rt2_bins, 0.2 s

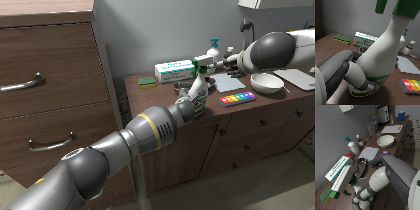R 624 -351 255, 74 38 -56, 27 -93 -27, 81, tips 13 -11 103, 18 90 104, 3 89 105, -10 90 102, -23 85 87. L 682 -317 79, 24 -81 -53, -96 -28 1, 58, tips 13 -5 104, 18 -75 106, 3 -75 106, -11 -74 102, -24 -71 91. Camera 232 -24 491, 73 -21 -65, -28 -96 0

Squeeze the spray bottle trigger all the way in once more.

0 114 115 139 128 128 128 0 128 128 128 128 128 128 128 128 128 128 128 128 128 128 128 122 148 141 128 128 128 19 128 133 128 128 124 128 128 123 128 128 122 128 128 123 127
